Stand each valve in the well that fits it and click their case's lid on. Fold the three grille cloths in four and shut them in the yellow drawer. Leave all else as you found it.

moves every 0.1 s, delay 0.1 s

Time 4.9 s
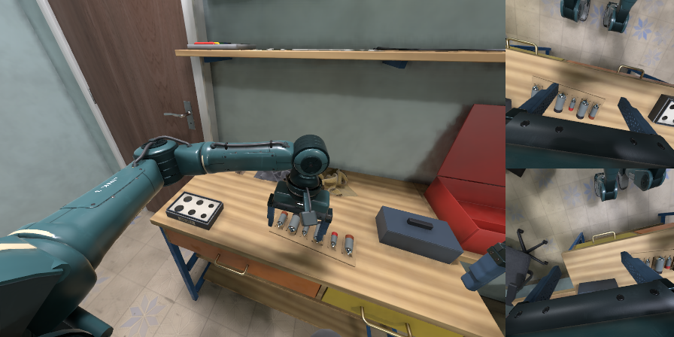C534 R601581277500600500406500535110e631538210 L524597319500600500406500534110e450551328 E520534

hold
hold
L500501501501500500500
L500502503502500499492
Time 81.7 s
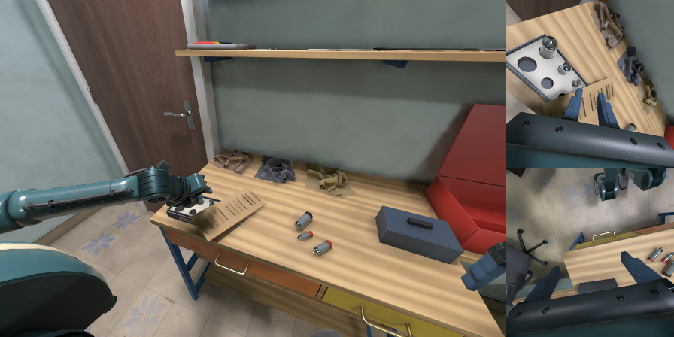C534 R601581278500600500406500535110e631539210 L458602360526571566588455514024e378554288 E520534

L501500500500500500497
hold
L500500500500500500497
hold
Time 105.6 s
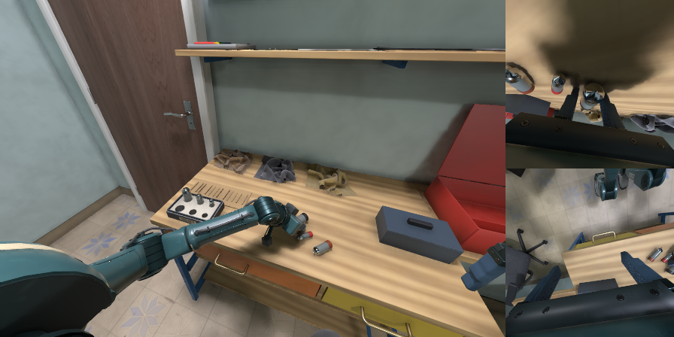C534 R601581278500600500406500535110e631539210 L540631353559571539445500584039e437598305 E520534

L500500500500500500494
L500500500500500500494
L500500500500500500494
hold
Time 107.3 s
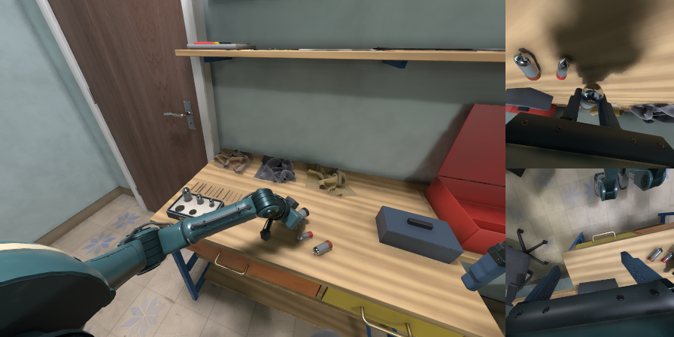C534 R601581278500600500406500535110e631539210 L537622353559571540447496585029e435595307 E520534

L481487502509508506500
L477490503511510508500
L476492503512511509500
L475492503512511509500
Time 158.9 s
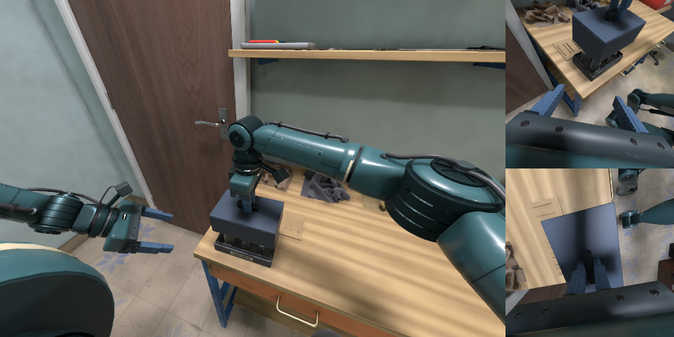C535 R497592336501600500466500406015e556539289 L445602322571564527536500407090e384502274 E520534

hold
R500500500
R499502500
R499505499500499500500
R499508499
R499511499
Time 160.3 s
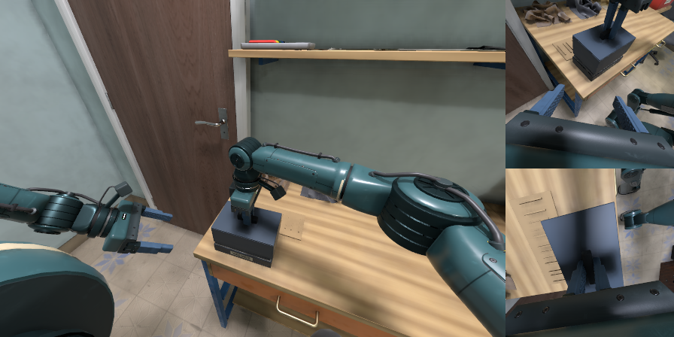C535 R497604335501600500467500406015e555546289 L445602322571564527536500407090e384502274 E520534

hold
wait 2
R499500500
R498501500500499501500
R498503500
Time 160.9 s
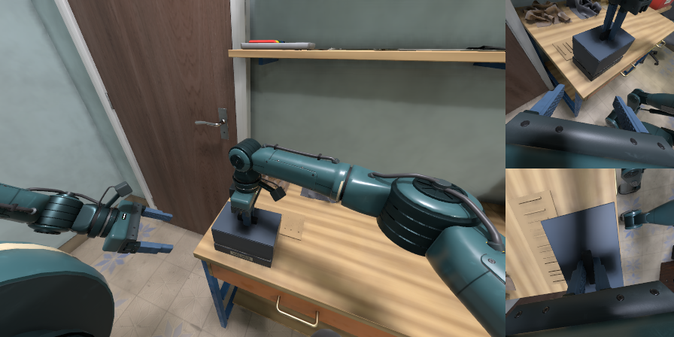C535 R497605335501600500467500406015e555546289 L445602322571564527536500407090e384502274 E520534

R499505500
R500506500
R500507500
R499507500
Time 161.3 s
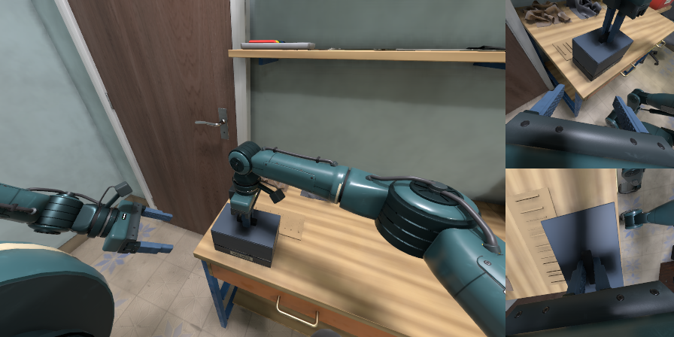C535 R496607335500600500468500405015e555548289 L445602322571564527536500407090e384502274 E520534

R499505500
hold
R499506500 L500501501
hold
hold
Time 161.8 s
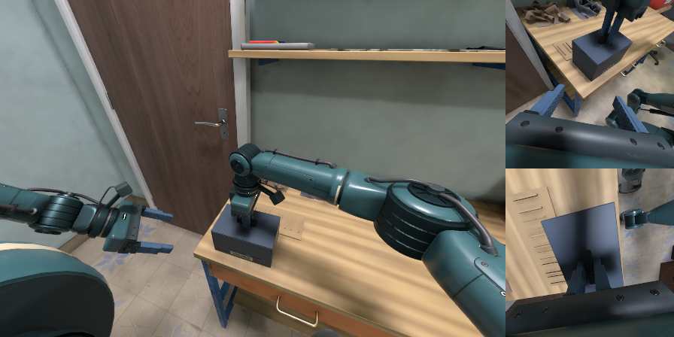C535 R496608336500600500468500405015e555548289 L445602323571564527536500407090e384502275 E520534

hold
R499507500
R499509500
R499510500
R499511500
R499511500
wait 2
R499510500
R499509500e498500501
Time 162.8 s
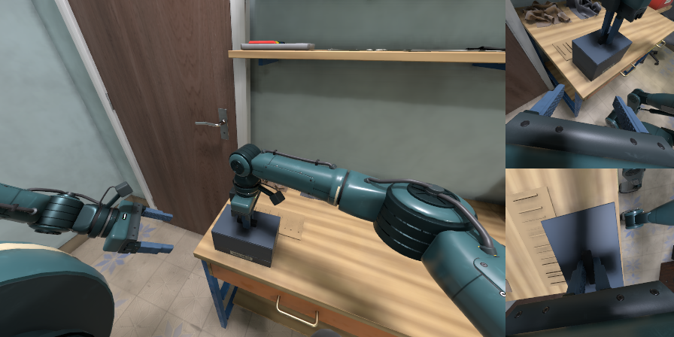C535 R496608336500600500468500405015e555548290 L445602323571564528536500407090e384503275 E520534

R499507500
R499504500
R499501500
R499498500
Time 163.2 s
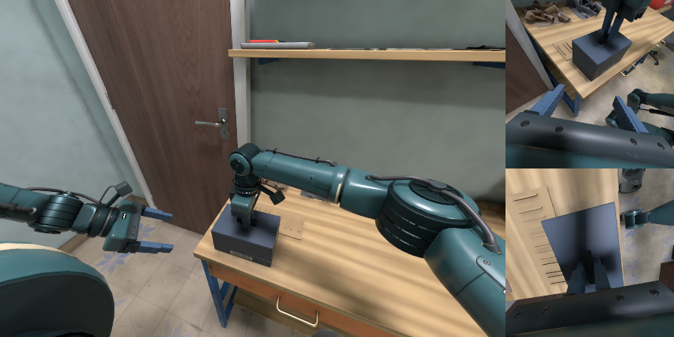C535 R496608336500600500468500405015e555547289 L445602323571564527536500407090e384502275 E520534

R499496500
R500493500
R500492500
hold
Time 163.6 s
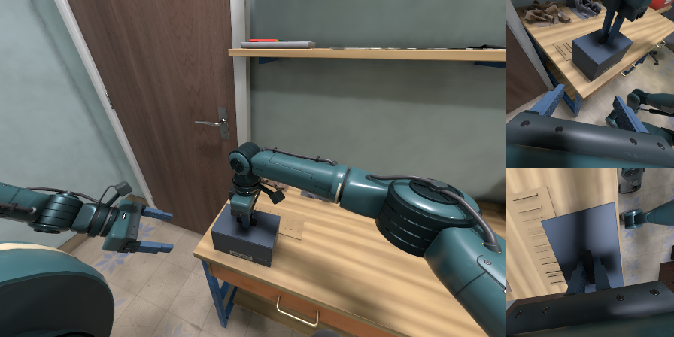C535 R496606335500600500468500405015e555546289 L445601322571564527536500407090e385502274 E520534

hold
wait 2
R500499500
R500501500
R500502500
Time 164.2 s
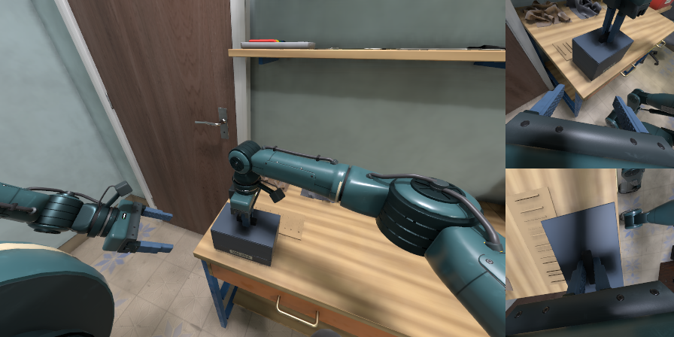C535 R496606335500600500468500405015e555546289 L445602322571564527536500407090e385502274 E520534

R500502500
hold
hold
hold
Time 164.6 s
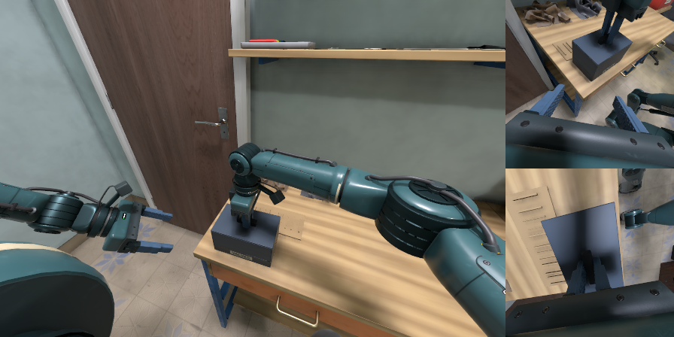C535 R496607336500600500468500405015e555547289 L445602322571564527536500407090e385502274 E520534

R500499499500500500520
hold
R500499500
hold
hold
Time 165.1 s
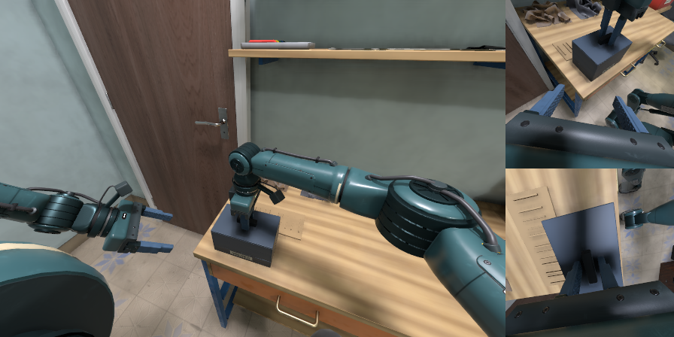C535 R496607336500600500468500405035e555547289 L445602323571564527536500407090e385502274 E520534

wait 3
R500499500
R500496500
R500491500
R501486500
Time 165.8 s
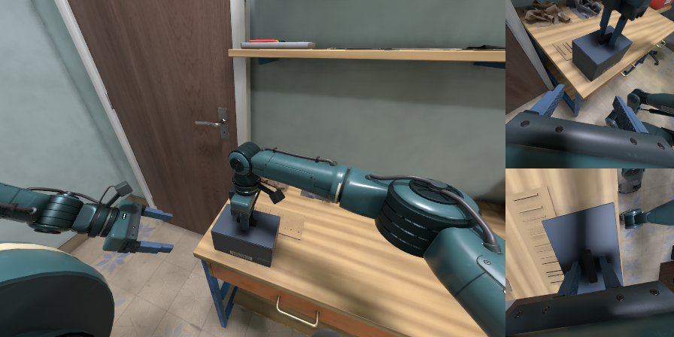C535 R496606336500600500468500405035e555546289 L445602323571564527536500407090e385502274 E520534

R504481498500501500500
R507479495500503500500
R515482491501505500500
R522486487501508501504
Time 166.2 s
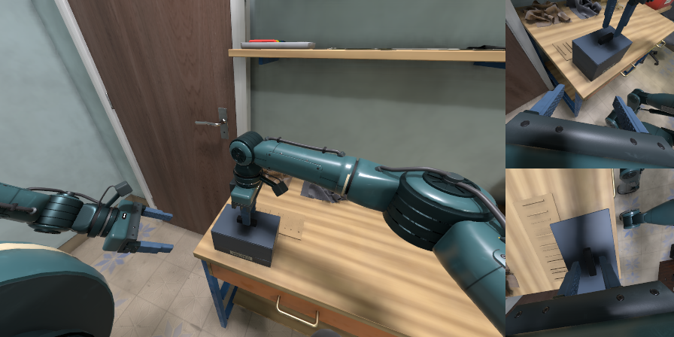C535 R498598334500600500465500406035e560542289 L445602323571564527536500407090e385502274 E520534

R530490482500511502500e541492494
R535493479500512502506
R538494478501513502500
R539495477501513502503
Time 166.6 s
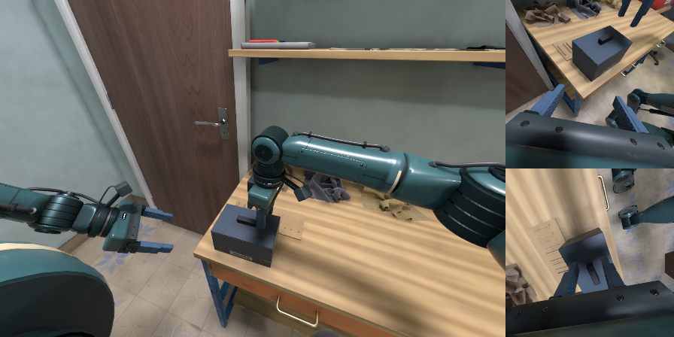C535 R512594326498600502451501413042e580540285 L445602322571564527536500407090e384502274 E520534

R539495477501514502500
R539495477501514502500
R539496477501513502500e542497474
R539496477500513502505
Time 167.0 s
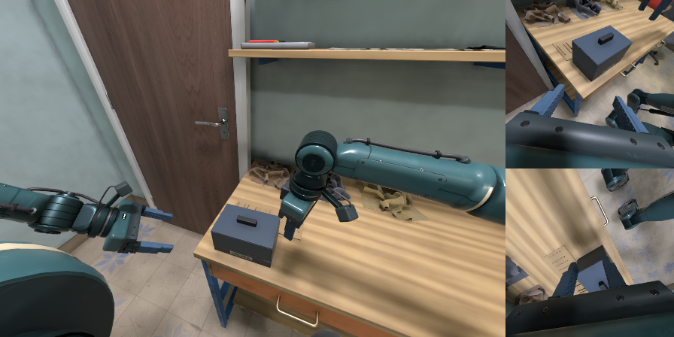C535 R529591316495600506434501425045e599539275 L445602323571564527536500407090e384502274 E520534

R539496477500514501500
R539496477501514501500
R539497478502513501500
R539498479502512501503
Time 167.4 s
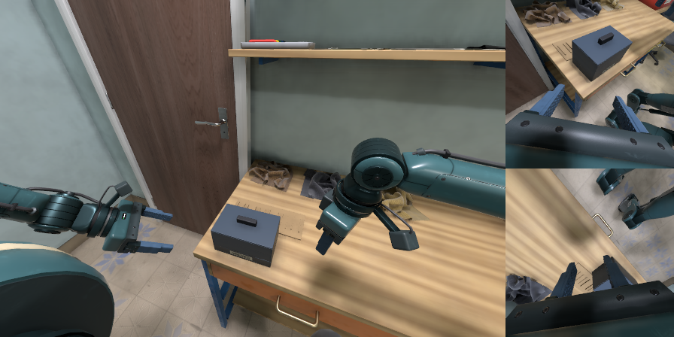C535 R546589306494599509420501440050e615539260 L445602323571564527536500407090e385502274 E520534

R540499479503512501500
R540500479503512501500e527498453
R539500479503512501500
R539500479503512501500
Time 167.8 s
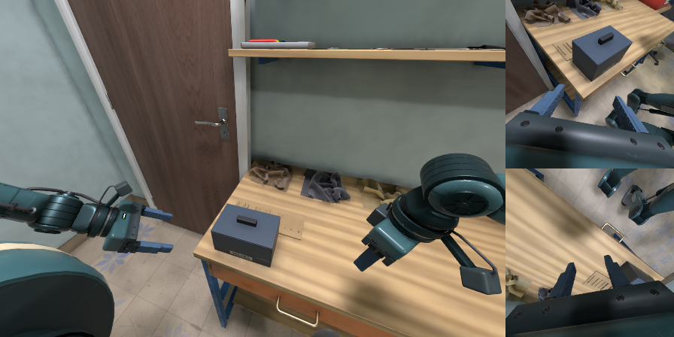C535 R563589296494599515410502456053e626539240 L445602322571564527536500407090e385502274 E520534

R540500479503512501500
R540500479503512501504
R540500479503512501500
R540500479503512501500
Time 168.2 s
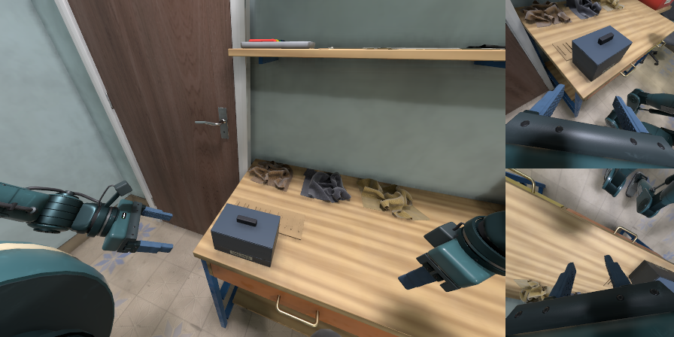C535 R580589287496598521404502473057e632541216 L445601323571564527536500407090e385502274 E520534

R540500479503512501500
R540500479503512501500
R539500479502512501500
R536500481502511501503
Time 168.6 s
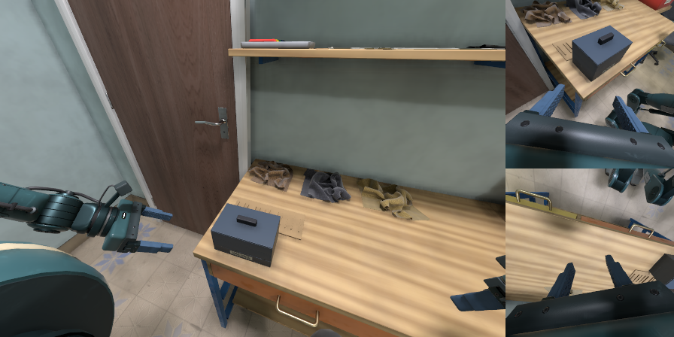C535 R598589277499597526400501491057e629542193 L445601323571564527536500407090e385502274 E520534

R531500484502509500500
R524500488502507500500
R515500493502505500500
R508500496
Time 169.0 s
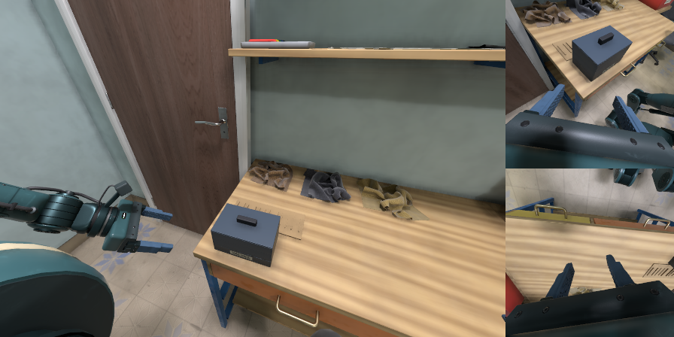C535 R610589271501596529400500504060e626542181 L445601323571564527536500407090e385502274 E520534

R503500498500501500500
hold
hold
hold
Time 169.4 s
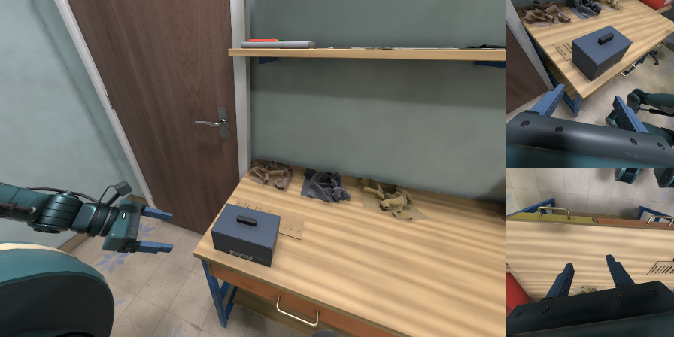C535 R611589270502595530400500505060e625542181 L445601323571564527536500407090e385502274 E520534

hold
hold
R500500501
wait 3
R499500500 L500500500499499500500
R498500500 L501499500498498499500
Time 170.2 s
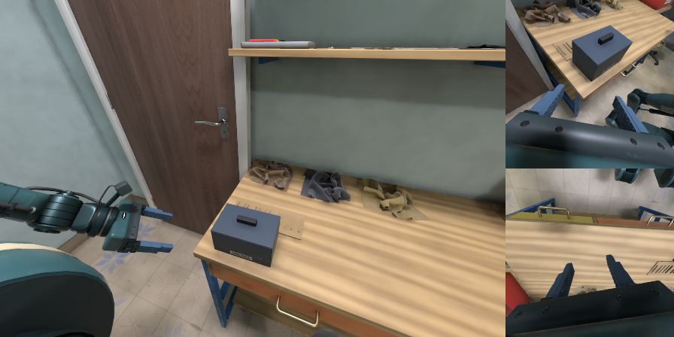C535 R611589270502595530400500505060e625542181 L445601323571564527536500407090e385502274 E520534

R497500501 L503499499497495499500
R495500502500501500500 L505499499495492498497
R493500502 L507498499492489498500
R492499503501501500497 L508498499489487497496
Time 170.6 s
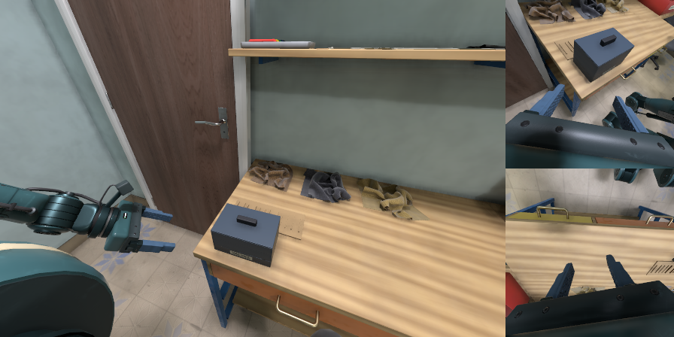C535 R610589271502595530400500506060e626542182 L447601322570565530544493411087e385501273 E520534

R492499503501502500497 L509497499488486497500
R491499503 L509497499489486497500
R491500504501501500500 L509497499489485497500
R491500504501501500500 L509498499488485496496
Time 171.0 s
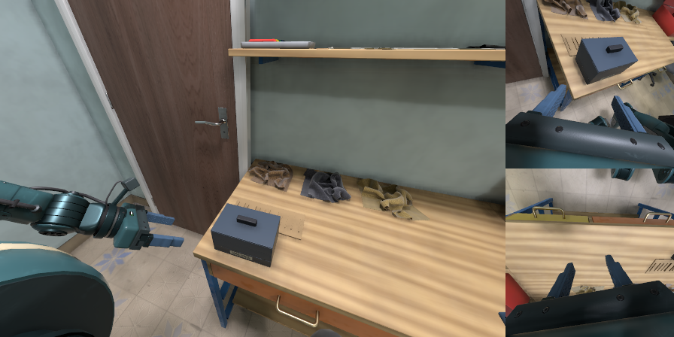C535 R606588272503595531400500508057e627542185 L451600322566567533561477425085e385501272 E520534

R490499503501502500500 L510497498488485496500
R490499503 L510497498489485497500
R491500503501501499500 L509497499489484496500
R491500504501502500497 L508498500490485496497
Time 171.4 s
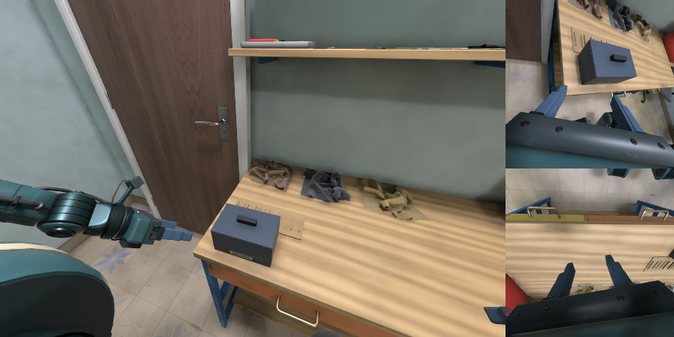C535 R602588274504595532401500510057e628542187 L455598321562570536575462446081e382504270 E520534

R491499504 L505499500494491497500e489515494
R492499503500501500500 L502499500498497499500e494507497
R495500502 L500500500
hold
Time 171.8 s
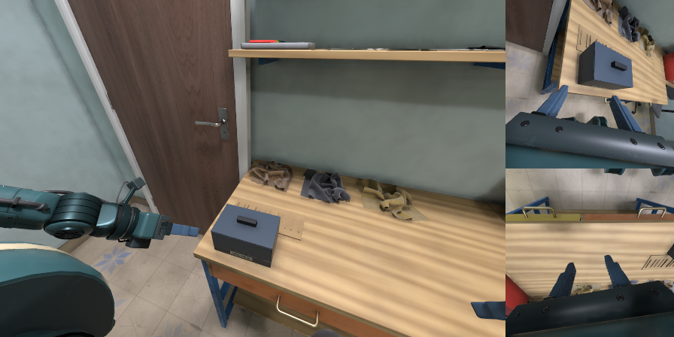C535 R598588275504594532401500512054e629542191 L457598321560571537579455458078e379508268 E520534

R500500500 L500500500500500500500
hold
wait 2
L500499501500499500500
R499500501 L500499503499498499500
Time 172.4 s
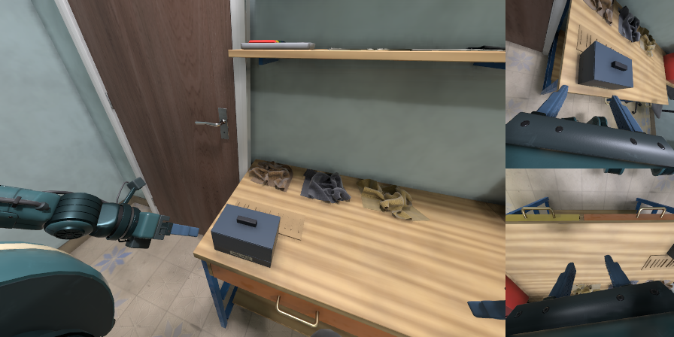C535 R598589276504595532401500512054e629542191 L457598321560571538579455459078e379509268 E520534

R498500503500501500500 L502497507497496498500
R497500505 L503495511495492498497
R496500507501501500500 L504493515493489497500
R494499508 L505491518491487495500
